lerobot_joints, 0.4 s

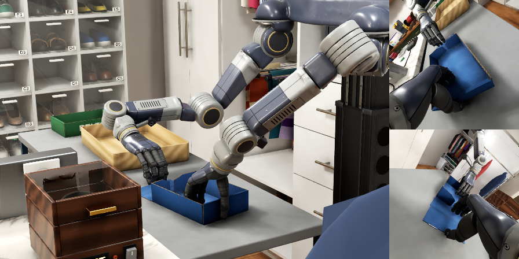R joints 17 49 -22 44 74 -101 -96, 535 -105 887, -6 36 -93, -18 91 37, 47, tips 15 14 125, 21 76 125, 4 76 125, -13 77 122, -28 78 109. L joints 37 98 -132 79 -24 33 101, 503 153 877, -1 3 -100, -24 97 4, 62, tips 15 -8 124, 20 -89 125, 4 -82 125, -13 -81 122, -27 -83 109. Torso joints 606. Base. Camera 1220 1448 1466, -45 -86 -25, -88 47 -2
{"right_j1.pos": 16.5, "right_j2.pos": 48.9, "right_j3.pos": -21.8, "right_j4.pos": 43.9, "right_j5.pos": 74.4, "right_j6.pos": -100.7, "right_j7.pos": -96.3, "right_grip.pos": 49, "right_thumb_x.pos": 14.8, "right_thumb_y.pos": 13.8, "right_thumb_z.pos": 124.5, "right_index_x.pos": 21.4, "right_index_y.pos": 75.7, "right_index_z.pos": 124.9, "right_middle_x.pos": 3.9, "right_middle_y.pos": 76.3, "right_middle_z.pos": 125.2, "right_ring_x.pos": -12.5, "right_ring_y.pos": 77.0, "right_ring_z.pos": 121.6, "right_little_x.pos": -27.9, "right_little_y.pos": 78.5, "right_little_z.pos": 109.0, "left_j1.pos": 36.6, "left_j2.pos": 97.9, "left_j3.pos": -132.2, "left_j4.pos": 79.0, "left_j5.pos": -24.0, "left_j6.pos": 33.2, "left_j7.pos": 100.7, "left_grip.pos": 65, "left_thumb_x.pos": 15.3, "left_thumb_y.pos": -8.4, "left_thumb_z.pos": 124.5, "left_index_x.pos": 20.2, "left_index_y.pos": -89.4, "left_index_z.pos": 125.0, "left_middle_x.pos": 4.2, "left_middle_y.pos": -81.8, "left_middle_z.pos": 124.6, "left_ring_x.pos": -12.9, "left_ring_y.pos": -81.1, "left_ring_z.pos": 121.9, "left_little_x.pos": -26.9, "left_little_y.pos": -82.9, "left_little_z.pos": 109.0, "t1.pos": 606.1, "forward.pos": 0.0, "left.pos": 0.0, "turn_left.pos": 0.0}

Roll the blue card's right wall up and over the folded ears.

{"right_j1.pos": 15.7, "right_j2.pos": 48.9, "right_j3.pos": -21.5, "right_j4.pos": 44.5, "right_j5.pos": 74.9, "right_j6.pos": -100.7, "right_j7.pos": -94.8, "right_grip.pos": 38, "right_thumb_x.pos": 15.3, "right_thumb_y.pos": 19.7, "right_thumb_z.pos": 123.9, "right_index_x.pos": 21.5, "right_index_y.pos": 75.7, "right_index_z.pos": 124.9, "right_middle_x.pos": 4.0, "right_middle_y.pos": 75.7, "right_middle_z.pos": 125.1, "right_ring_x.pos": -12.6, "right_ring_y.pos": 77.6, "right_ring_z.pos": 121.5, "right_little_x.pos": -27.9, "right_little_y.pos": 78.3, "right_little_z.pos": 109.0, "left_j1.pos": 34.8, "left_j2.pos": 97.8, "left_j3.pos": -134.1, "left_j4.pos": 78.3, "left_j5.pos": -24.9, "left_j6.pos": 32.8, "left_j7.pos": 101.8, "left_grip.pos": 61, "left_thumb_x.pos": 15.3, "left_thumb_y.pos": -11.3, "left_thumb_z.pos": 124.6, "left_index_x.pos": 21.2, "left_index_y.pos": -87.8, "left_index_z.pos": 125.8, "left_middle_x.pos": 4.1, "left_middle_y.pos": -82.6, "left_middle_z.pos": 124.9, "left_ring_x.pos": -13.0, "left_ring_y.pos": -80.9, "left_ring_z.pos": 121.9, "left_little_x.pos": -27.4, "left_little_y.pos": -82.9, "left_little_z.pos": 109.0, "t1.pos": 604.8, "forward.pos": 0.0, "left.pos": 0.0, "turn_left.pos": 0.0}
